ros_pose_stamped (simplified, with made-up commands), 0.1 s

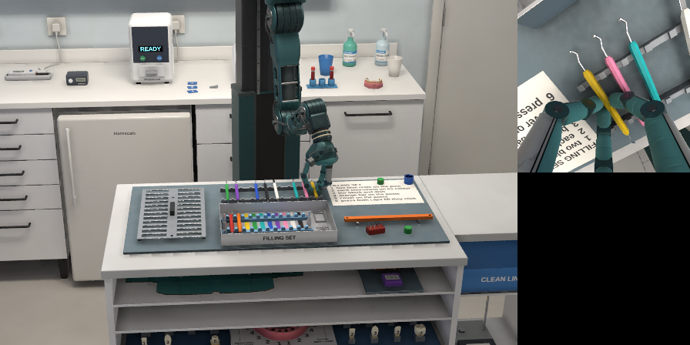R 428 -6 31, -3 -12 -99, -95 -30 6, 7, tips 0 -10 151, 14 8 153, -8 5 152. Base. Camera 2624 -856 1139, -87 26 -41, 29 96 0
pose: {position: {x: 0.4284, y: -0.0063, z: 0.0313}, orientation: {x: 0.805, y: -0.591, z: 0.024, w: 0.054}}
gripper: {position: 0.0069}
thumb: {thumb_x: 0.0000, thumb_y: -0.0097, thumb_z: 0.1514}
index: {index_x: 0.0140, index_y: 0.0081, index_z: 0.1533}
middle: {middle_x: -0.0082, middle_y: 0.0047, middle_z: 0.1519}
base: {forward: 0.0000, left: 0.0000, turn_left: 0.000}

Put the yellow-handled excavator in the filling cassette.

pose: {position: {x: 0.4284, y: -0.0062, z: 0.0315}, orientation: {x: 0.805, y: -0.591, z: 0.024, w: 0.054}}
gripper: {position: 0.0000}
thumb: {thumb_x: 0.0000, thumb_y: -0.0061, thumb_z: 0.1494}
index: {index_x: -0.0003, index_y: -0.0005, index_z: 0.1452}
middle: {middle_x: -0.0023, middle_y: 0.0018, middle_z: 0.1485}
base: {forward: -0.0001, left: 0.0000, turn_left: 0.000}
